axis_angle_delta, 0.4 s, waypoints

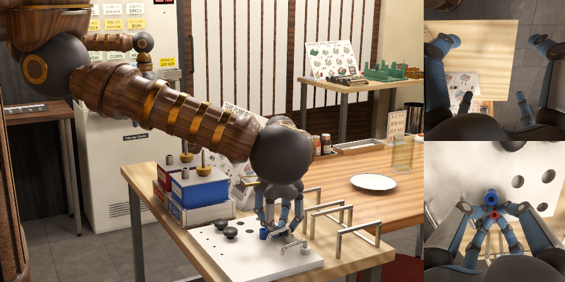R 631 -164 18, 0 0 -100, 82 58 0, 17, tips 0 -19 178, 19 0 178, 0 18 177, -17 2 177. L 498 570 194, 1 -1 -100, -70 71 -1, 176, tips 0 98 179, 97 0 179, 0 -98 179, -98 0 179. Base. Camera -25 -1191 639, 39 87 -29, 91 -42 -2

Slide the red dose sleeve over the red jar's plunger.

right position: -0.1 0.0 0.2; rotation: -0.22 0.67 -0.71 0.3; gripper: 0.3; thumb: 0.0 0.8 -0.4; index: -1.3 0.0 -0.7; middle: 0.0 -1.3 -0.7; ring: 1.2 -0.2 -0.6
left position: 0.0 0.0 0.0; rotation: 1.00 0.03 0.01 0.1; gripper: 17.6; thumb: 0.0 0.0 0.0; index: 0.0 0.0 0.0; middle: 0.1 -0.1 0.0; ring: 0.0 0.1 0.0
base: 0.0 0.0 0.0
